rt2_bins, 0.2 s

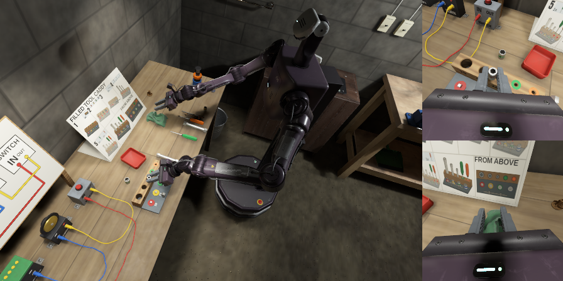R 717 -58 112, 84 6 -55, 7 -100 0, 30. L 681 399 104, 81 7 -59, 9 -100 0, 16. Base. Camera 513 903 1100, -9 -60 -79, -99 -1 13

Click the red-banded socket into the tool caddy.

0 128 128 128 128 128 128 185 121 162 117 128 128 131 255 128 128 128
